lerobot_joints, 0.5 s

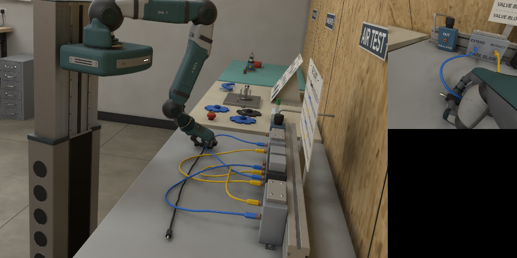R joints -47 79 121 -66 45, 315 325 -2, -12 50 -86, 98 22 -1, 0, tips 17 37 106, 19 59 107, 6 45 62. Torso joints 857. Base. Camera 979 -1271 582, -39 88 -28, 90 43 9
{"j1.pos": -47.1, "j2.pos": 79.3, "j3.pos": 120.9, "j4.pos": -66.2, "j5.pos": 45.3, "grip.pos": 0, "thumb_x.pos": 17.4, "thumb_y.pos": 37.0, "thumb_z.pos": 105.7, "index_x.pos": 18.9, "index_y.pos": 58.6, "index_z.pos": 107.0, "middle_x.pos": 6.2, "middle_y.pos": 45.4, "middle_z.pos": 62.4, "t1.pos": 857.1, "forward.pos": 0.0, "left.pos": 0.0, "turn_left.pos": 0.0}

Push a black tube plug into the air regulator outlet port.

{"j1.pos": -47.0, "j2.pos": 79.4, "j3.pos": 120.9, "j4.pos": -66.2, "j5.pos": 45.2, "grip.pos": 0, "thumb_x.pos": 16.0, "thumb_y.pos": 27.3, "thumb_z.pos": 118.5, "index_x.pos": 16.9, "index_y.pos": 67.6, "index_z.pos": 119.0, "middle_x.pos": 6.2, "middle_y.pos": 44.4, "middle_z.pos": 68.4, "t1.pos": 857.1, "forward.pos": -0.2, "left.pos": 0.0, "turn_left.pos": 0.0}
